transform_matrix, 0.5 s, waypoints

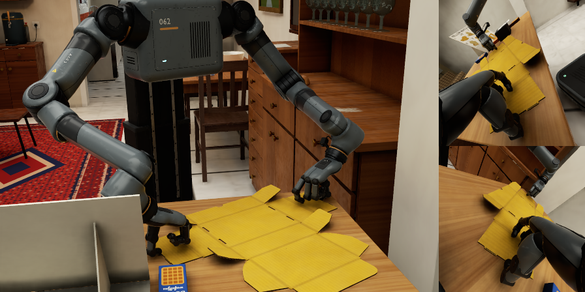R 475 -260 3, 0 7 -100, 0 100 7, 32, tips 17 12 109, 27 78 109, 6 44 75, -13 40 66. L 474 198 3, 0 -7 -100, 0 100 -7, 32, tips 17 -12 109, 27 -78 110, 6 -44 75, -13 -40 67. Base. Camera 1413 -721 589, -80 52 -30, 55 84 -3
right matrix: -1.000 -0.004 0.005 0.475 -0.004 0.997 0.073 -0.260 -0.005 0.073 -0.997 0.003; gripper: 0.032; thumb: 0.017 0.012 0.109; index: 0.027 0.078 0.109; middle: 0.006 0.044 0.075; ring: -0.013 0.040 0.066
left matrix: -1.000 -0.002 0.004 0.474 -0.002 0.998 -0.070 0.198 -0.004 -0.070 -0.998 0.003; gripper: 0.032; thumb: 0.017 -0.012 0.109; index: 0.027 -0.078 0.110; middle: 0.006 -0.044 0.075; ring: -0.013 -0.040 0.067
base: 0.000 0.000 0.000

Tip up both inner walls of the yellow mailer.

right matrix: -1.000 -0.011 0.000 0.475 -0.011 0.998 -0.069 -0.254 0.001 -0.069 -0.998 0.013; gripper: 0.017; thumb: 0.017 0.017 0.108; middle: 0.006 0.044 0.074
left matrix: -1.000 0.005 -0.001 0.473 0.005 0.998 0.070 0.192 0.001 0.070 -0.998 0.013; gripper: 0.016; thumb: 0.017 -0.017 0.107; index: 0.027 -0.078 0.109
